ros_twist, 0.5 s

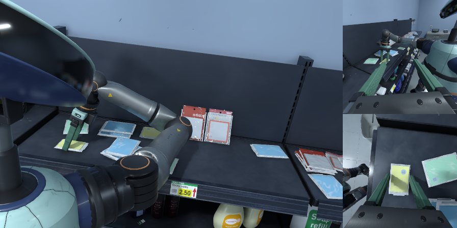R 430 -230 1117, 27 25 -93, 70 -71 1, 54. L 385 98 1317, -31 -92 -24, -95 31 3, 80. Camera -359 43 1588, 69 -60 -40, -62 -78 10

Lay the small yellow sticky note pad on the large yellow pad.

right_twist: {linear: {x: 0.000, y: 0.000, z: 0.029}, angular: {x: 0.00, y: 0.00, z: 0.00}}
right_gripper: {position: 0.040}
left_twist: {linear: {x: 0.000, y: 0.000, z: 0.000}, angular: {x: 0.00, y: 0.00, z: 0.00}}
left_gripper: {position: 0.080}
